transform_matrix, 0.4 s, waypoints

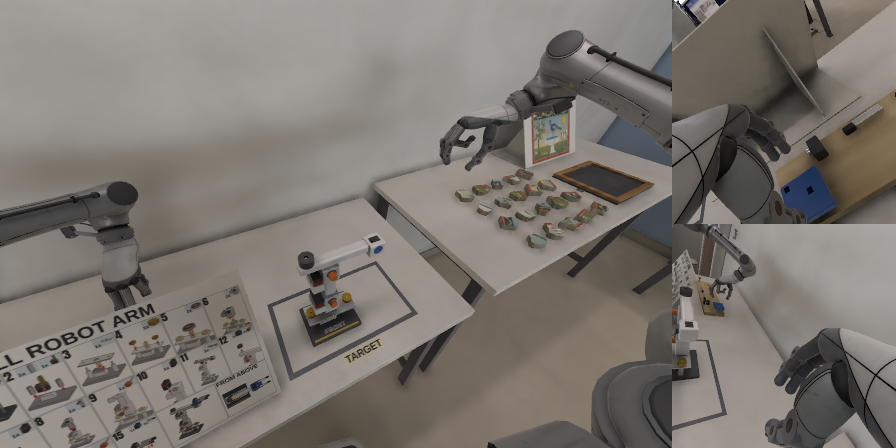R 621 -432 352, -9 25 -96, 50 85 18, 38, tips 14 23 134, 25 78 135, 7 77 136, -11 43 72. L 554 389 108, -1 0 -100, 97 25 -1, 65, tips 12 -10 134, 26 -91 135, 7 -91 135, -11 -44 71. Base. Camera 138 -18 633, 74 -15 -66, -20 -98 0
right matrix: -0.863 0.496 -0.094 0.621 0.460 0.850 0.255 -0.432 0.206 0.177 -0.962 0.352; gripper: 0.038; thumb: 0.014 0.023 0.134; index: 0.025 0.078 0.135; middle: 0.007 0.077 0.136; ring: -0.011 0.043 0.072
left matrix: -0.250 0.968 -0.015 0.554 0.968 0.250 -0.002 0.389 0.002 -0.015 -1.000 0.108; gripper: 0.065; thumb: 0.012 -0.010 0.134; index: 0.026 -0.091 0.135; middle: 0.007 -0.091 0.135; ring: -0.011 -0.044 0.071
base: 0.000 0.000 0.000

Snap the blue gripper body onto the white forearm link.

right matrix: -0.863 0.496 -0.095 0.621 0.460 0.850 0.255 -0.432 0.207 0.177 -0.962 0.351; middle: 0.007 0.078 0.136; ring: -0.011 0.043 0.071
left matrix: -0.258 0.966 -0.017 0.554 0.966 0.258 -0.010 0.391 -0.005 -0.019 -1.000 0.053; gripper: 0.064; thumb: 0.012 -0.012 0.134; index: 0.026 -0.090 0.135
